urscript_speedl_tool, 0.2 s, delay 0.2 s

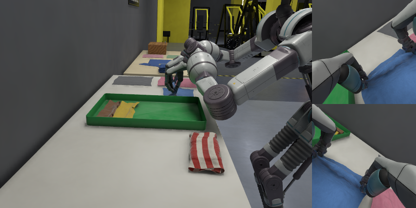R 119 403 1690, 0 100 0, -100 0 0, 0, tips 21 47 153, 30 61 155, 6 62 153. L 111 403 1488, 0 100 0, 100 0 -8, 0, tips 21 -46 153, 29 -65 155, 6 -62 153. Base. Camera 465, 1 32 95, 100 -2 0

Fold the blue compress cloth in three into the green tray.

speedl(in_tool([0.004, -0.041, -0.117, -0.01, 0.00, 0.03]), a=5) # right
rq_move(254) # right
set_thumb([0.000, 0.000, 0.000]) # right
set_index([0.000, 0.000, 0.000]) # right
set_middle([0.000, 0.000, 0.000]) # right
speedl(in_tool([0.003, 0.025, -0.120, 0.00, 0.00, 0.05]), a=5) # left
rq_move(254) # left
set_thumb([0.000, 0.000, 0.000]) # left
set_index([0.000, 0.000, 0.000]) # left
set_middle([0.000, 0.000, 0.000]) # left
set_base([0.000, 0.000, 0.00])
